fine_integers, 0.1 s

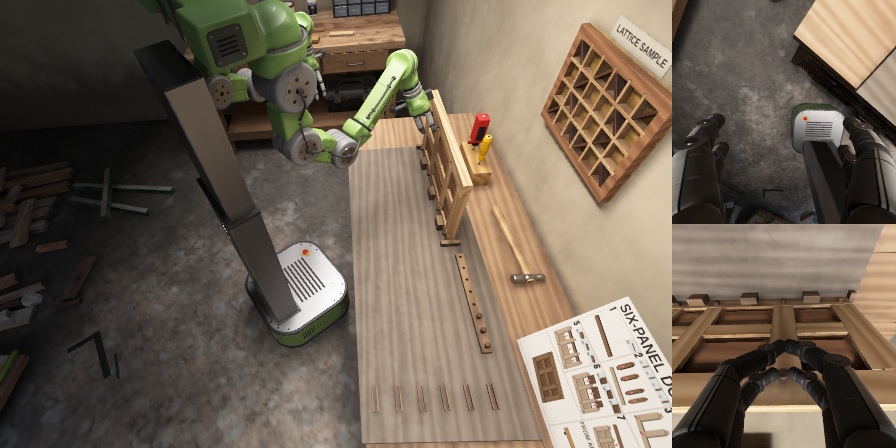R 565 -226 260, 34 -25 -91, 57 82 -1, 0, tips 18 -4 146, 18 6 146, -18 11 147, -18 -14 147. L 425 315 230, 0 0 -100, 0 -100 0, 126, tips 18 74 147, 18 -74 147, -18 -74 147, -18 74 147. Base. Camera -219 -873 989, 31 54 -78, 81 -58 -8
56528,-22624,26012,8192,25967,-1882,0,1820,-406,14596,1842,640,14599,-1842,1118,14689,-1842,-1392,14650,42548,31478,23015,-31408,9,12,12610,1842,7400,14657,1842,-7407,14654,-1842,-7407,14654,-1842,7407,14654,0,0,0

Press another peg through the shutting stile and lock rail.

57713,-23339,25945,8179,25950,-1884,0,1820,772,13983,1842,-1164,13690,-1842,-971,13694,-1842,631,13757,42532,31480,23020,-31402,9,18,12610,1842,7401,14657,1842,-7409,14653,-1842,-7409,14653,-1842,7409,14653,4,-16,-3
